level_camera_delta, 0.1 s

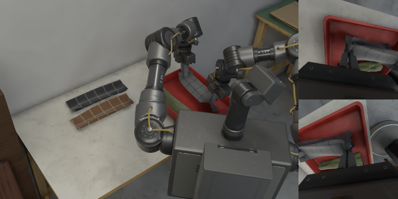R 318 1111 1178, -10 98 17, 52 20 -83, 4. L 209 1128 1368, 10 98 -16, 54 -19 -82, 6. Base. Camera 1212, 2 69 72, 100 -3 0

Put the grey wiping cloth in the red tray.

R488504494499504500502 L499505501501503500501 B500500500
